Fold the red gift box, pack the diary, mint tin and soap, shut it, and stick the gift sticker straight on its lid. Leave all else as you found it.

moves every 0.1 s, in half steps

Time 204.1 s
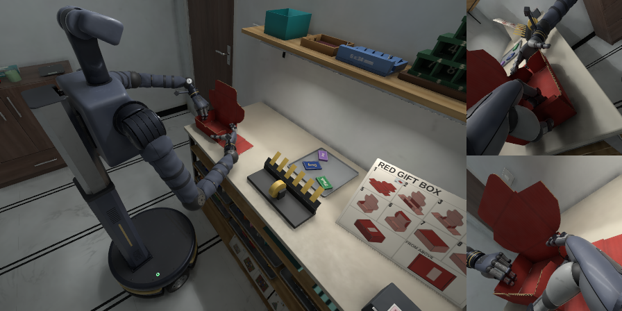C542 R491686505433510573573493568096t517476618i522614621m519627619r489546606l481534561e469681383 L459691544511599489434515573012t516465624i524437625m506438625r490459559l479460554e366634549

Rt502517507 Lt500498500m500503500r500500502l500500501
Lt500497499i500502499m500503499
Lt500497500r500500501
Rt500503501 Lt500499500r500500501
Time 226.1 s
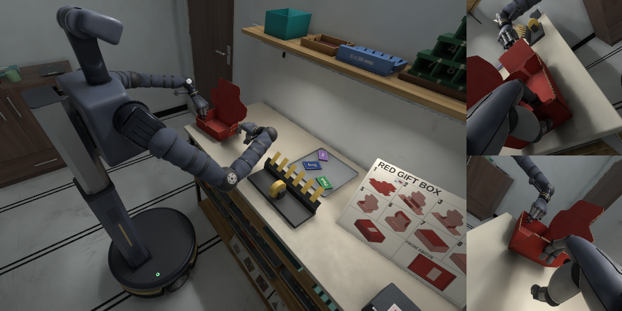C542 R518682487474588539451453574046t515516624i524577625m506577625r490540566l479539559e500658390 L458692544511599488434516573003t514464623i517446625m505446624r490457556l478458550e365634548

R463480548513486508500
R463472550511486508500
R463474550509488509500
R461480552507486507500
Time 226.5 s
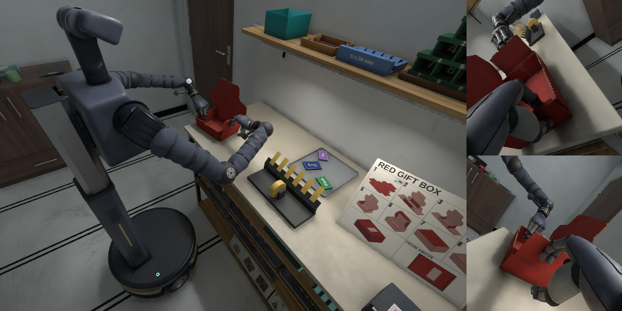C542 R509676497465583543447444564046t515516624i524577625m506577625r490540566l479539559e498659399 L458692544511599488434516573003t514464623i517446625m505446624r490457556l478458550e365634548

R459490553505486505500
R457504553502490502500
R459520549m500501501
R463536540498498498500e487508522
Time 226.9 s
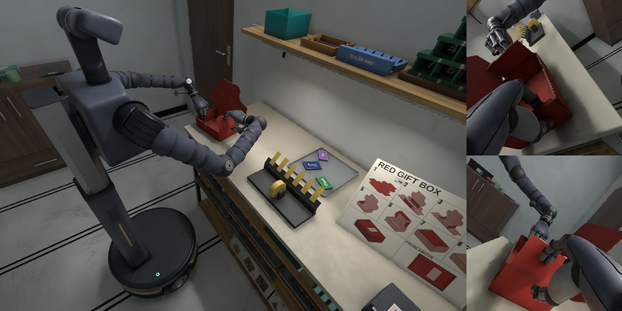C542 R500676507460581542444442559045t515516624i524576625m506577625r490540566l479539559e496660409 L458692544511599488434516573003t514464623i517446625m505446624r490457556l478458550e365634548

R468546531495500497500
R474550518488500490500m500501500
R479548507482500485500
R490530501486500486500
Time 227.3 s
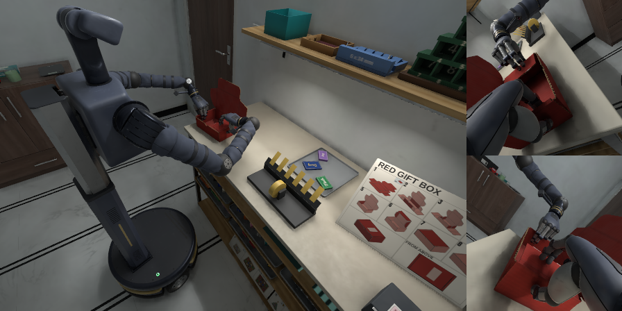C542 R494686511465587536440450563046t515516624i524577625m506578625r490540566l479539559e494661411 L458692544511599488434516573003t514464623i517446625m505446624r490457556l478458550e365635548

hold
Lt507468484i502518491m499517490
hold
R502504502t500504500i500501500m500500501 L498518502500500502500
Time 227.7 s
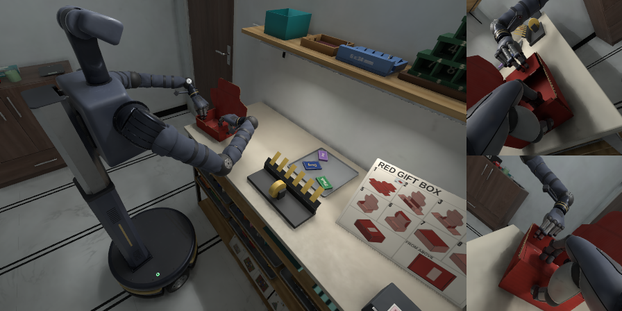C542 R494687511468588534439453564047t515516624i524577625m506578625r490540566l479539559e495661411 L458692544511599488434516573003t516464623i526447625m507447624r490457556l478458550e366635548

R508508497495500497500t500505500 L494518499i494516492m498518489
R513514492491500493500
R513516492488500490500t500504500m500499499
R511518494488500490500t500504500i499500500 Lt507469485i499519491m499517490
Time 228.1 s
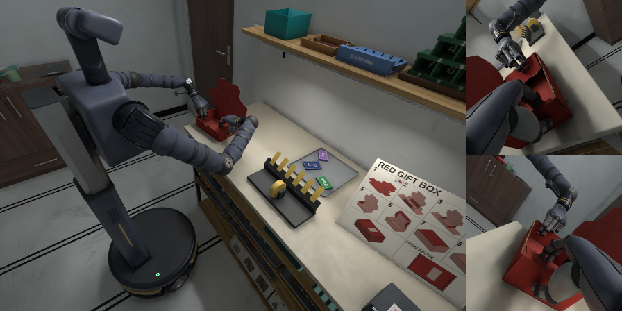C542 R495688510471591531437458565045t515520624i524580625m506582626r490540566l479539559e496660411 L458692544511599489434516573003t514464623i520446625m505446625r490457556l478458550e365635549

R508518497491500491500m500498499
R506518497493500493500t500503500i500499500m500499499
R504518499493500493500t500505499i500496500m500496499r500500499 Lm498518489
R502520502r500500498l500501499
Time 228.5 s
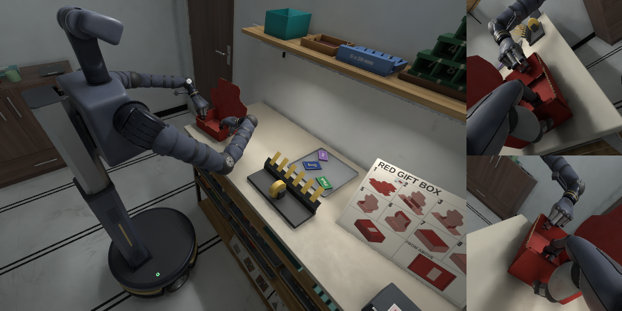C542 R497691509476594525435466568041t515525624i524581625m506581625r490540566l479539559e496659411 L458692544511599489434516573003t515464623i519446625m507446624r490457556l478458550e365634549

R502522502i500495500m500496500r500501498l500501498
R504526499496502499500t500502500m500496500r500500499
R504530497t500502500i500496500
R504532497494500499500t500502500m500497500r500499500
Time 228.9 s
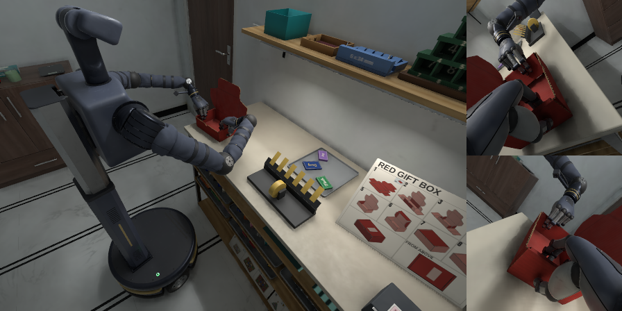C542 R496692509478594525434467568034t515529623i524578625m507578625r490541562l478540557e496659411 L458692544511599489434516573003t515464623i519446625m505446624r490457556l478458550e366635548

R504532497492500499500t500502500i499496500m500497500
Rt500502500m500497500
Ri499496500m500497500
Rt500503500m500497500
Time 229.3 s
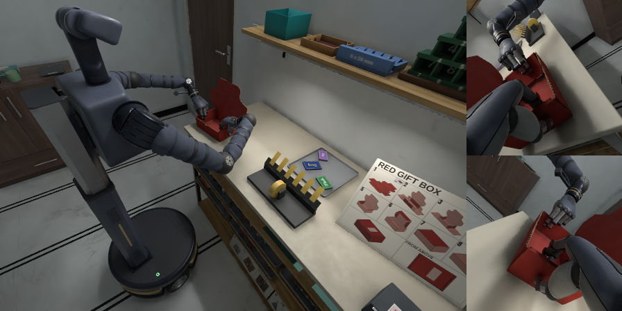C542 R496692509480595525434468568031t515530624i523576625m507576625r490541561l478540557e496659411 L458692544511599489434516573003t515464623i519446625m505446624r490457556l478458550e366635548

Rt500503499i500496499
Ri500496499m499496499
Rt500503499i500496499l501500499
Rt500505499i500495500
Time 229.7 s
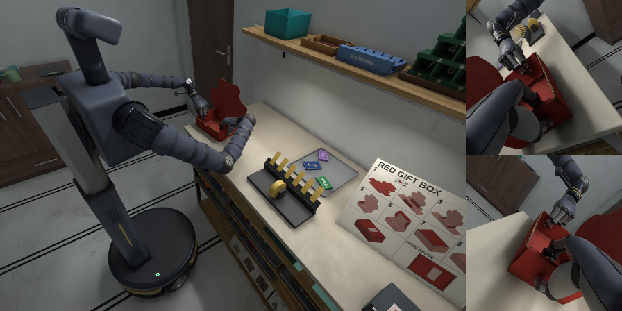C542 R496692509480595525434469568029t515531623i524575625m506574625r490541561l478540557e496659411 L458692544511599489434516573003t515464623i519446625m505446624r490457556l478458550e366635548

R505528495492500501500t500506499m500496500r500499501
R505524495490500499500t501507498
R504522497490502499500t501508498i499494499m500495499l500500499
R504518497490502499500t501509498i499494499m500494499
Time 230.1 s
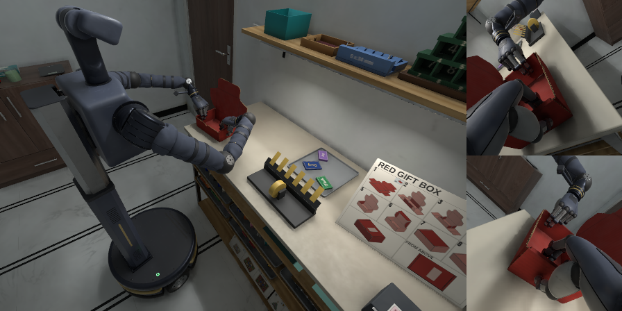C542 R496692509482596522433472568025t516532623i524573625m506573625r490542561l479540556e497658412 L458692544511599489434516573003t515464623i519446625m505446624r490457556l478458550e366635548

R504516497490502499500t501510498i499493499
R502512498490500498500t501511497m500494499r500499500 Lt509469485m499518490
R502510498490500498500t501513496i500493499m500494498l500501499
R502508500490500498500t501514495i500493498m500494498r500500499
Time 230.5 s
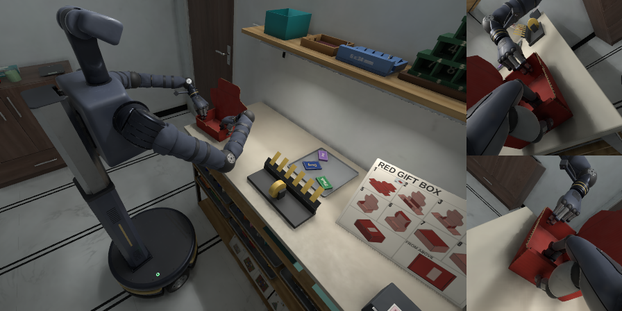C542 R497692509486597518432477570019t516535623i523569625m506569625r490541561l479540556e498657413 L458692544511599489434516573003t515464623i519446625m506446624r490457556l478458550e366635549

R500504500491502497500t501515495m500494498
Rt502516494i499494498m500494498 Lm498519488
Rt502517494i499494499l501500499
Rt502518493i499493499m499494498r500500499
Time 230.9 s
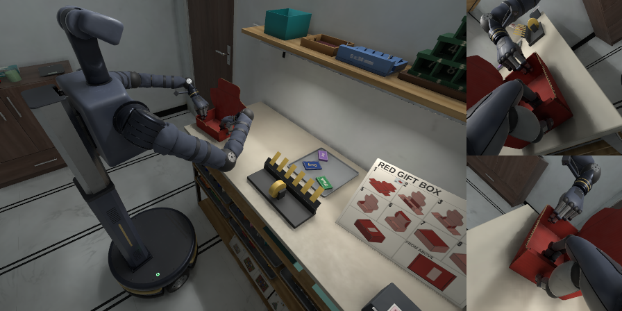C542 R497692509488598514432482571015t515536623i523566624m506566624r490542560l478541555e498656413 L458692544511599489434516573003t516464623i519446625m506446624r490457556l478458550e366635549

Rt502519492m499493498 Lm499518489
Rt502521492i499492498m500492498l500500499
R500502500498500500500t503522491i499491498r500500499
R500498500t503523490i499490497m500491497
R500496500498500500500t503524490i499489497m499490497r500500499
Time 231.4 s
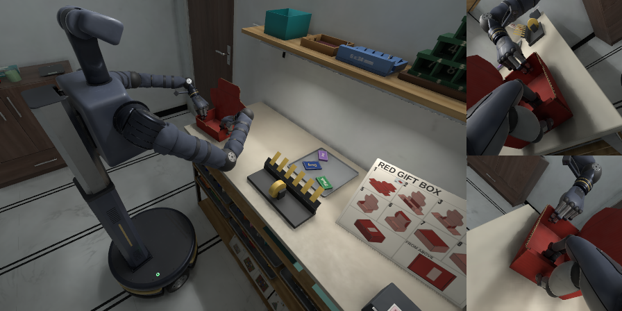C542 R497692508488598513432483571014t515537623i523566625m506566624r490542559l478541553e498656413 L458692544511599488434516573003t516464623i519446625m506446624r490457556l478458550e366634549

R500496502t503525489i499488497m499489496r500500499l500501499
R500496502t504526488i499488496
R500496502t504527487i498487496m500488495r500500499
R500496502
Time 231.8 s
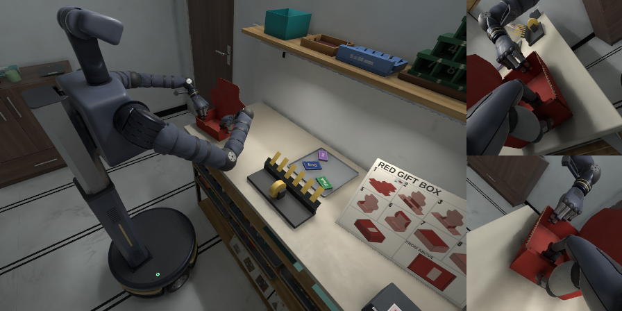C542 R497691508488598513432483571013t515538623i523566625m506566624r490543558l478541553e499655413 L458692544511599488434516573003t516464623i519446625m506446624r490457556l478458550e365634549

R500496502t504529486i498486496m499487495r500500499l500500499
Rt504530485
R502498502t504531484i499485495m499486494r500500498
hold
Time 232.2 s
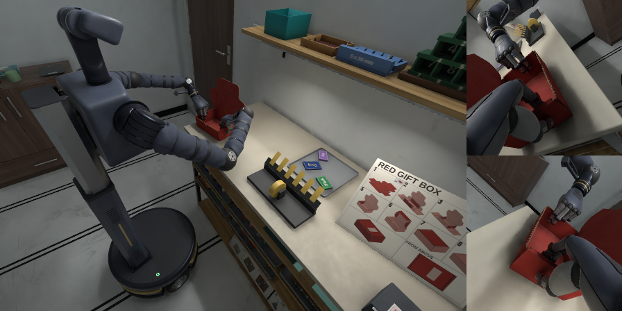C542 R497690509488599513432483571013t515538623i523566625m505566624r490543557l478541552e499655413 L458692544511599488434516573003t516464623i519446625m506446624r490457556l478458550e365634549

hold
hold
R502502500503500506500
R504504499507502509500
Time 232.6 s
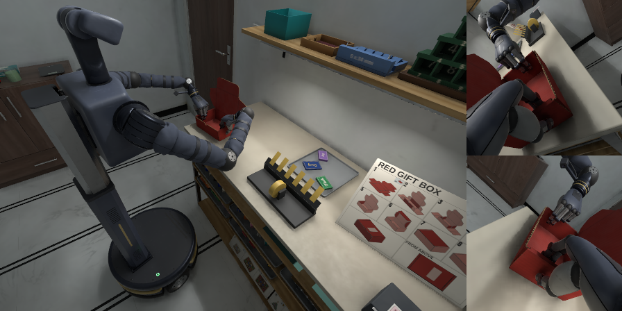C542 R497690509486598514432480571013t515538623i524565625m506566624r490543557l478541552e499655413 L458692544511599488434516573003t516464623i519446625m506446624r490457556l478458550e365634549

R504504497512502512500t505532484i498485495l501500499
R504502497514500514500
R504504499514500514500
R502504500512500514500
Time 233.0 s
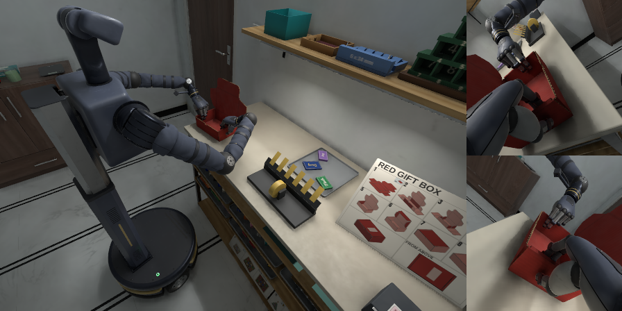C542 R497691508479595524434468568012t515538623i524566625m506566625r490543557l479541551e497658411 L458692544511599488434516573003t516464623i519446625m506446624r490457556l478458550e365634549

R502502500512500514500
R502502500512500512500
R502502500510500511500
R500504500507500509500
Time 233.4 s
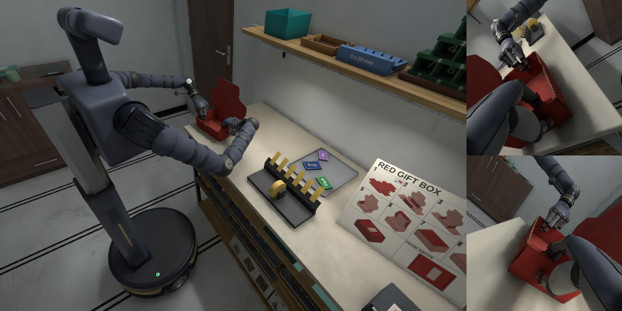C542 R497691508472591531437458565011t515539623i524565625m505565625r490543557l479541551e495661410 L458692544511599488434516573003t516464623i519446625m506446624r490457556l478458550e365634549

R500502502
hold
hold
hold
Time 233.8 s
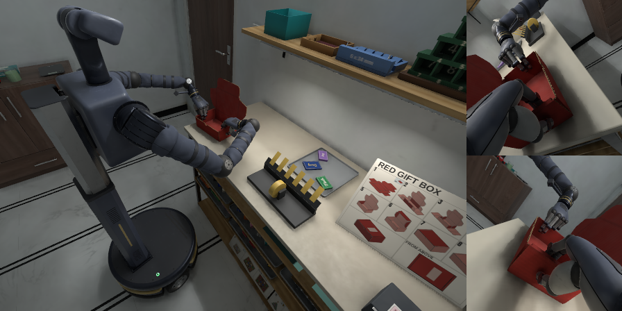C542 R497691508471590532437457565010t515540623i524564625m505564624r490543557l479541551e495661409 L458692544511599489434516573003t516464623i519446625m506446624r490457556l478458550e365634549

hold
hold
hold
hold
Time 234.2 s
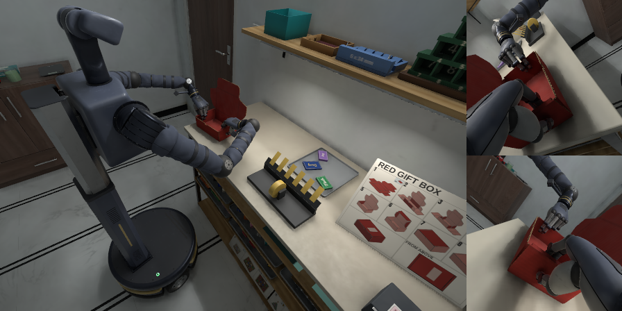C542 R497691508471590532437457565009t515540623i524564625m505564624r490543557l479541551e495661409 L458692544511599489434516573003t516464623i519446625m506446624r490457556l478458550e365634549

R497500505491500497500t504527486i498487496m500489495
R495500507484500490500t501513495i499494498m500495498
R495500507481500483500t500499500i500501500m500501500
R495500507479500481500t500498500i500502500m500502500r500500501
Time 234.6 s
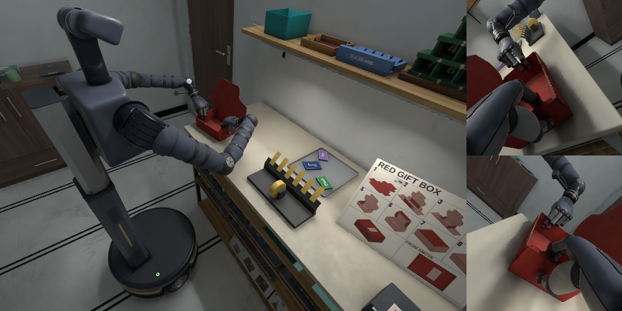C542 R497691508479595523434469569012t515538623i524565625m506565625r490542555l479541550e497659410 L458692544511599489434516573003t516464623i519446625m506446624r490457556l478458550e365634549

R495500507479500483500t500497500i500503500m500503500e516476514
R495502505482500485500
R498502502488500490500
Rt501503499i500499500m500499500
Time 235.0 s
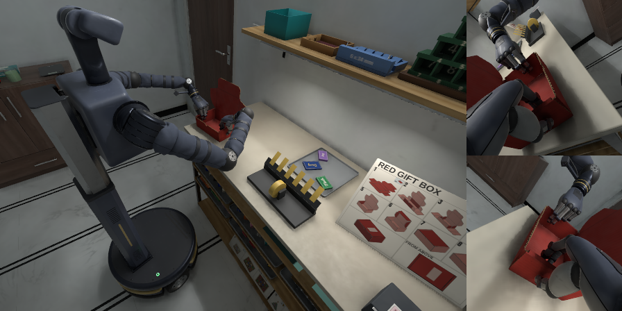C542 R496691509488598513432482571019t515534624i524568625m506568625r490542557l479541551e499655413 L458692544511599488434516573003t516464623i519446625m506446624r490457556l478458550e365634548

hold
hold
Rt501503499m500498499
Ri500498499
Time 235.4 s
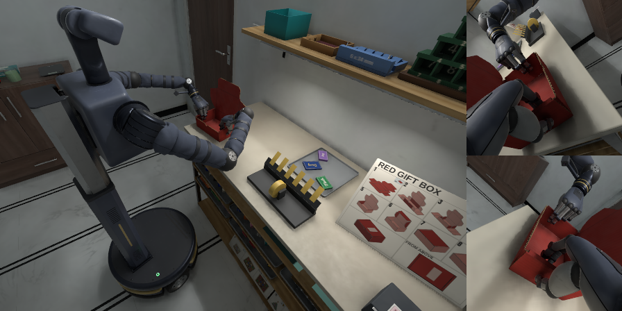C542 R497691508488598513432483571018t515535623i524568625m506568625r490542557l479541551e499655413 L458692544511599488434516573003t516464623i519446625m506446624r490457556l478458550e365634548

R500502500t501504499
hold
Rm499498500
Ri500498500
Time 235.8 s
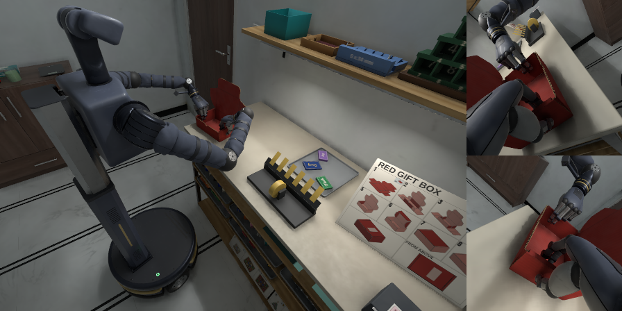C542 R497691508488598513432483571017t515535623i524568625m505568624r490542557l479541551e499655413 L458692544511599488434516573003t516464623i519446625m506446624r490457556l478458550e365634548

hold
Rt501504498m500497499
hold
Rt501502500i499498500m501498500r500498509l500498509 Lt506469486i500519491
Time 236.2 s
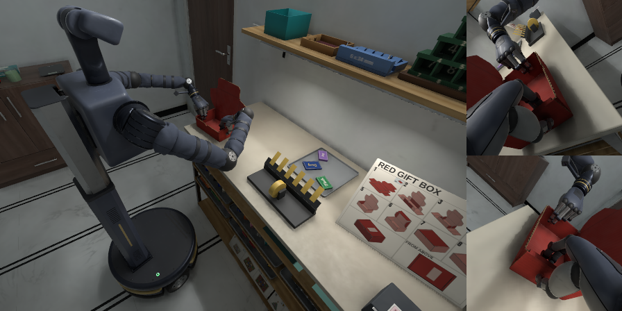C542 R496691508488598513432483571016t515536622i524567625m505567624r490542557l479541551e499655413 L458692544511599488434516573003t516464623i519446625m506446624r490457556l478458550e366634549

Rt502514496i498492498m501493498r500498507l500498507
R500502500500500502500t503526489i498486496m501487495r500500503l500499503
R500500500503500504500t504529486i498485495m500485494r500500497l501501498 Lt505468485i494515493
Rt504528486i498485495m499485494
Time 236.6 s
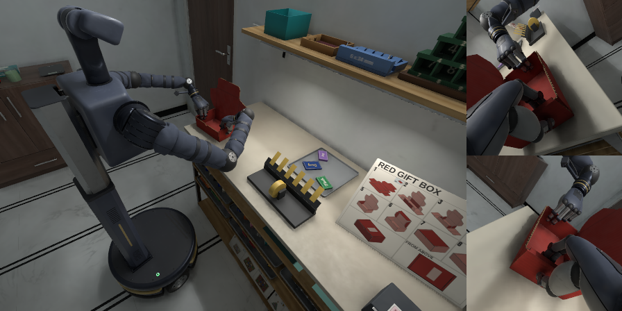C542 R497691508487598513432481571010t515539622i524564624m506564624r490541562l479540556e499655412 L458692544511599489434516573003t518465623i526447625m506447624r490457556l478458550e366634549

R500500502505500503500t504528486i498485495m499486494r499500497l501501498
R500500502505500503500l500500498 Lt507469485i498518491
R500500502503500504500i498488496r500501497l500500498
R500498502503500504500
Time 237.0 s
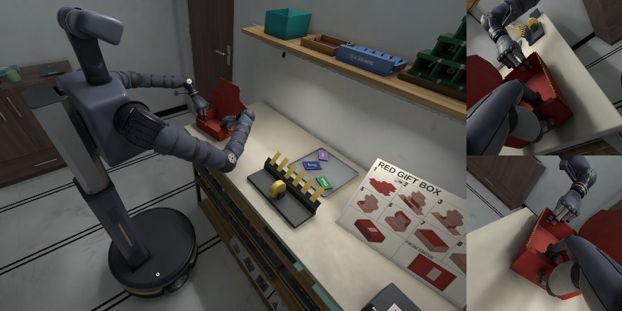C542 R497691508485598516432478571005t515540622i523560624m506560623r490542559l479540553e499656412 L458692544511599489434516573003t517464623i521446625m506446624r490457556l478458550e365634549

R500500502505500505500t504528485m500490495l500501498
Rr500501497
hold
hold
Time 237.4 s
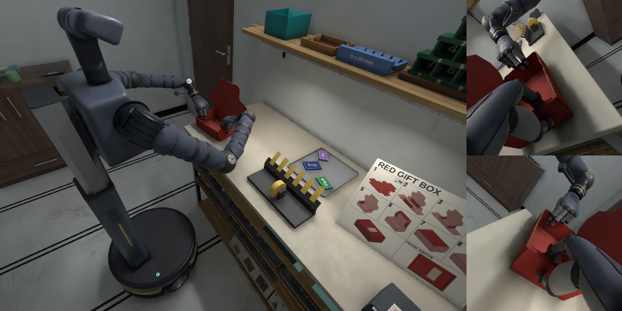C542 R497691508484597518433476570005t515541622i523560624m506560623r490543557l478541551e498657411 L458692544511599489434516573003t517464623i521446625m506446624r490457556l478458550e365634548

R499506504498502498500t503524488i499491496m499491495
R497512505493502495500t503522489i499492497m499492496
R497514505491500495500t503521490i499493497
R497520505491500495500t502520491m500493497
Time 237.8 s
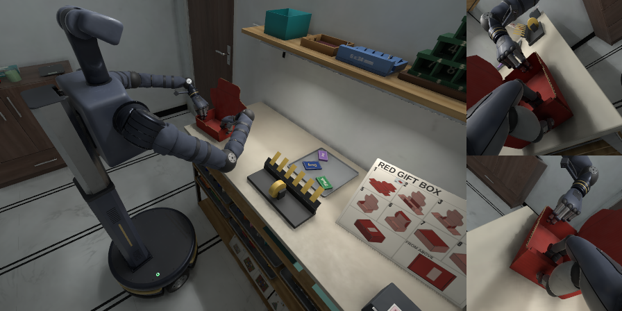C542 R497691508488598515432481571005t515540622i523560624m505560623r490543556l478541551e499656412 L458692544511599489434516573003t517464623i521446625m506446624r490457556l478458550e366634548

R497526505493500497500i500494498m500494497
R496530503493500497500t502519491
R496534503492500499500t502519492i499493498
R496538503492500499500
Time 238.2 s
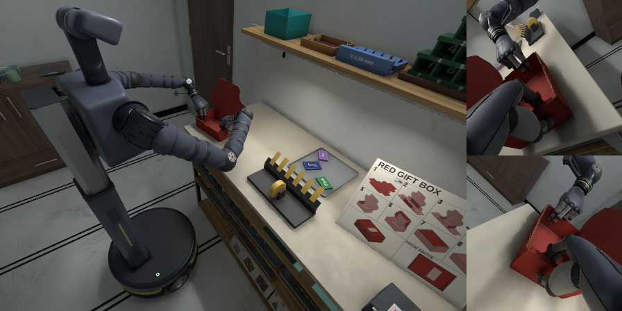C542 R497691508490599514432483571005t516540622i523560624m505560623r490543555l478541551e499655413 L458692544511599489434516573003t517464623i521446625m506446624r490457556l478458550e366635548

R496542503t502518492
R496544503i499494498
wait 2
Rt501510497i499497499m500497499
R496544503t499500500i499500500m500500501r500500501
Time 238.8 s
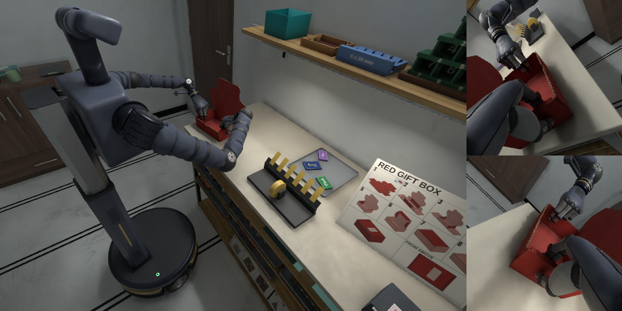C542 R497691508492599515432484571006t516539623i523560624m506560623r490543554l478541551e499655413 L458692544511599489434516573003t517464623i521446625m506446624r490457556l478458550e366635548

Rt500499500i500502500m500502500r500500501
Rt500498500i501503500m500503500r500500501
Rt500499499i501505500m500505500r500500501 Li498519491m499518490
Rt500492500i500509501m500508501r500498503l500499502
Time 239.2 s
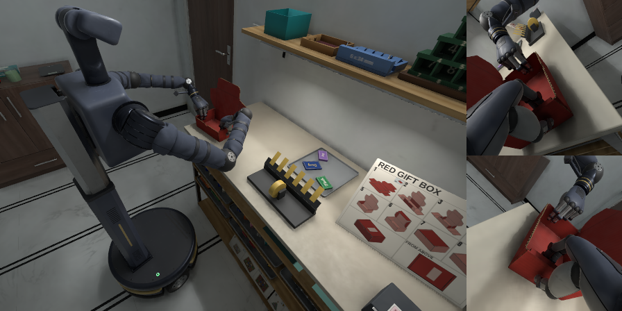C542 R496692509492599515432484571016t516533623i523564624m506564623r491543553l478541551e499656413 L458692544511599489434516573003t517464623i524446625m505446624r490457556l478458550e366635548

Rt499489500i500507501r500498507l500499504
Rt499487501i500505501m501505501r499498513l500499503 Li494518491m500517490
Rt499493501r499499515l501499505
Rt500498501i500502501r499499514l501499504
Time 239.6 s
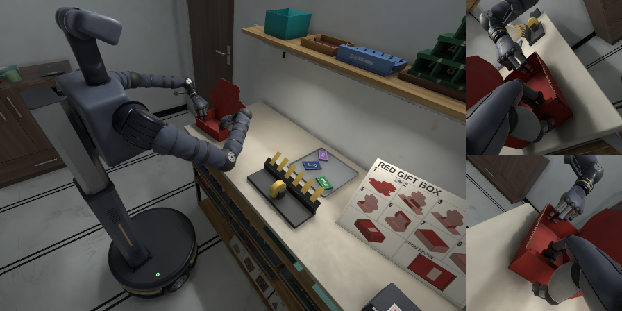C542 R496692509492599515432484571034t515521624i523570625m506570624r490540558l478540555e499656413 L458692544511599489434516573003t517464623i525446625m504447624r490457556l478458550e366635548

Rm500501501l501499504 Li494519491m501516491
R498544500r500501511
R498546500r500501511
Rr500502512
